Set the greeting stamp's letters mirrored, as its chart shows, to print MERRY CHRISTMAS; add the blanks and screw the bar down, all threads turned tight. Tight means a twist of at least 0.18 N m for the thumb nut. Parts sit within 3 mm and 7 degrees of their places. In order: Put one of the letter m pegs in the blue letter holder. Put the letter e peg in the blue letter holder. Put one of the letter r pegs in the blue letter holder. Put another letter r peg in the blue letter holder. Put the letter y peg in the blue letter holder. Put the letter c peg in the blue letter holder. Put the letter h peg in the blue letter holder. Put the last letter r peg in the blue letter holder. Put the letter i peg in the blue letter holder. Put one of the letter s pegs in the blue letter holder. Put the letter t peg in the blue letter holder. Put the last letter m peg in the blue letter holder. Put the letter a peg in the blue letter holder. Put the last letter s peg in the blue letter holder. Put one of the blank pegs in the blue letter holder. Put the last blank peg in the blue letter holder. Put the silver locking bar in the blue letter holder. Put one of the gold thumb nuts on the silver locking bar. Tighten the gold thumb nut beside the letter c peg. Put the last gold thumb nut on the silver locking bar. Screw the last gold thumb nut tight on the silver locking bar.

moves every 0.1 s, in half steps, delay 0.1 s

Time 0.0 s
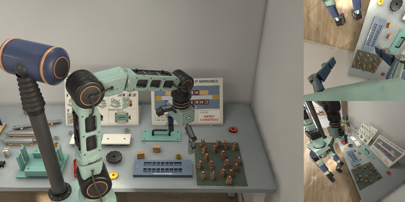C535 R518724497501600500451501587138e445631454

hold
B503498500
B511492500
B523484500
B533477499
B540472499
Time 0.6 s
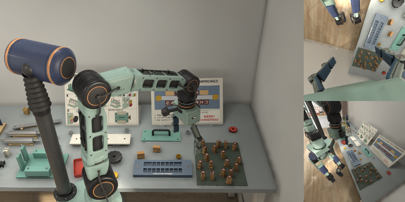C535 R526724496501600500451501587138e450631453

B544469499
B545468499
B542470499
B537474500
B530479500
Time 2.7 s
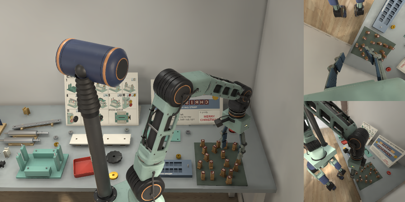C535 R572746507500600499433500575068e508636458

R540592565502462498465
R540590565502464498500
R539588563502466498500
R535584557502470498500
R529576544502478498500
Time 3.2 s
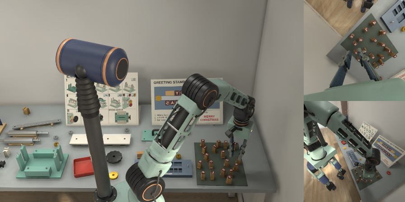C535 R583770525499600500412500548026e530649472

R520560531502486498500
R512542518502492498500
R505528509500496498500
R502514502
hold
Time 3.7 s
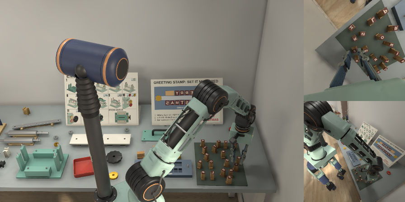C535 R586783531500600500408500539026e540659479

hold
hold
R500508500500496498500
R500518502500494498500
R498528502
R500532500
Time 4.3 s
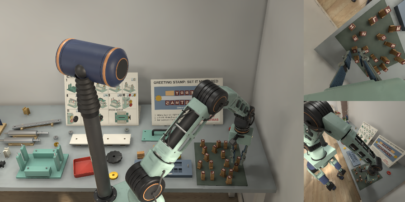C535 R586785531501600500407501537026e540660480

R500526498
R500516500
hold
R500504500
R500500500
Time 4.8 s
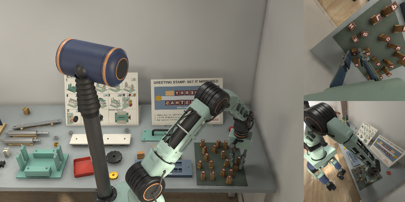C535 R586791531501600500407501537026e542663481

hold
hold
hold
R500500500500500500483
hold
hold
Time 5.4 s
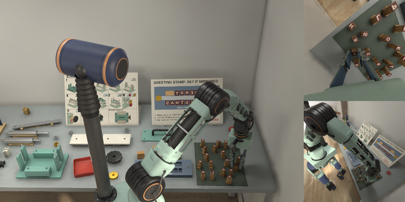C535 R586791531501600500407501537020e542663481

hold
hold
hold
R500492500
R500478500
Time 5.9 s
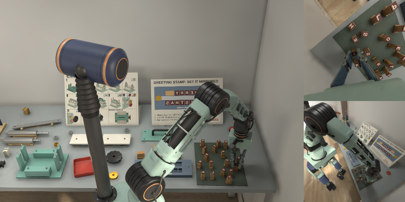C535 R586791531501600500407501537016e542663481

R500454500
R500432500
R486428502500506500500
R461442505500514502500
R430462510500526502500
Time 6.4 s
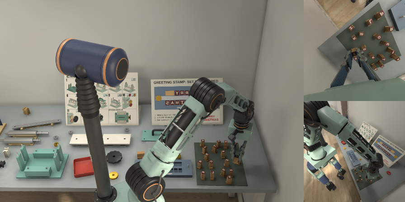C535 R584776531501600501408501540016e537656478

R402478512500538502500
R385488514500550500500
R379496515498560500500
R381500516498566502500
R379500515500570502500
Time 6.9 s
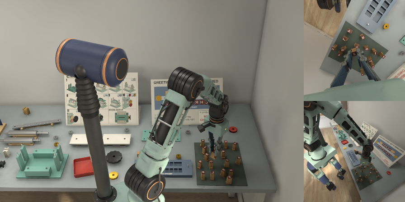C535 R559772534502600501429501571016e520646478

R379498515500568502500
R379500515500566502500
R385502514500558502500
R390506513500548502500
R406512511500538502500
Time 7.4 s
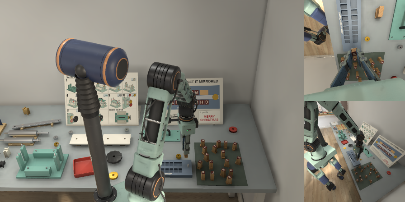C535 R524772539501600500487500599016e502640480

R428520509500526500500
R455534507502514500500
R480554502
R496556500500502502500
R500540500
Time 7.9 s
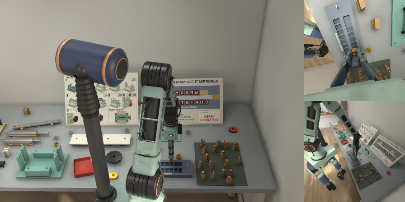C535 R510782540501600500503500600016e497642486

R500520500
R500508500
hold
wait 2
R502502502
R501506504
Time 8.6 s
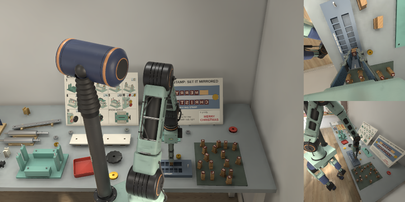C535 R510786540501600500504500600016e498645490

R500510504
R500510502
R500510500
R500512500
R500512502
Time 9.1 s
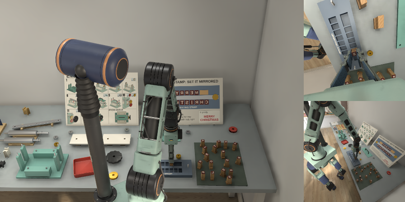C535 R510788541500600500504500600016e498646492

R500508502
hold
hold
R500502500
R500502500502500500510
R500502500502500500509
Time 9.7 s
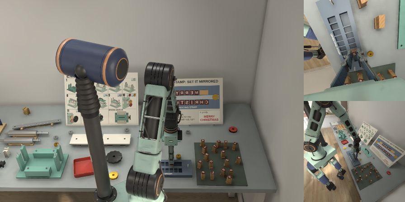C535 R510790541501600500504500600016e499647493

hold
hold
hold
R500490500
R500476500
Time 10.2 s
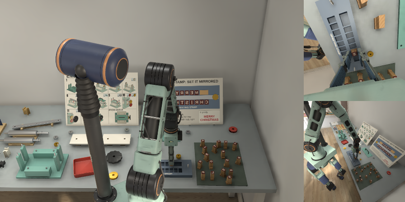C535 R510790541500600501504499600026e499647493

R506462501500498500500
R516454502498494500500
R541458509500482500500
R571470515500470500500
R597484518500456502500
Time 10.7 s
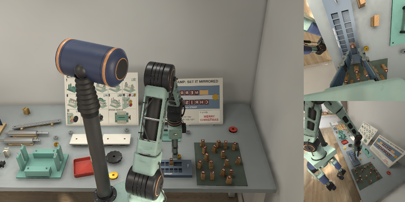C535 R514780542501600501497499600026e499643487

R610494520498444500500
R612500520500442500500
R606504519500446500500
R593510517500456498500e564532506
R573516515502468498500e552530506
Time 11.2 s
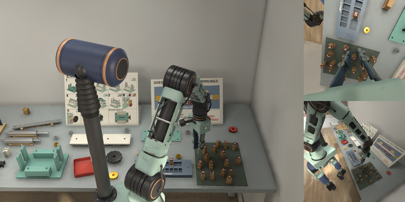C535 R545779547500600500449500586026e515649488

R551520508502480498500e535524508
R526520505
R510514503500496498500
hold
R500502500500500500500
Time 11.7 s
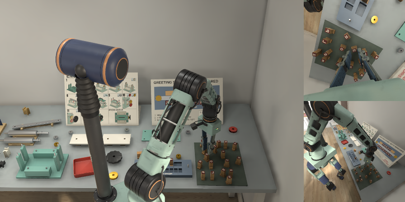C535 R554783549501600500438500578026e524655490

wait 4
R498498500
hold
hold
hold
R500510500
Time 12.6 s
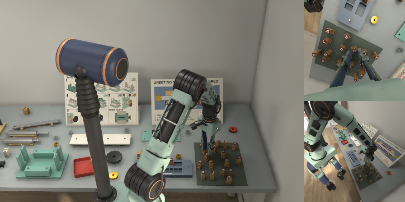C535 R554783549501600500438500578026e524655490

R500520498
R500530498
R500532500
R500526500
R500516500
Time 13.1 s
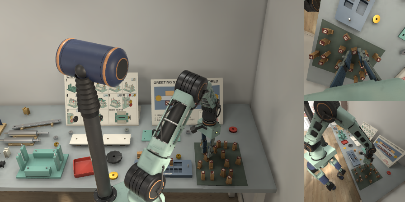C535 R554789549500600500438500578026e526657492

R500508500
hold
hold
hold
R500500500500500500483
hold
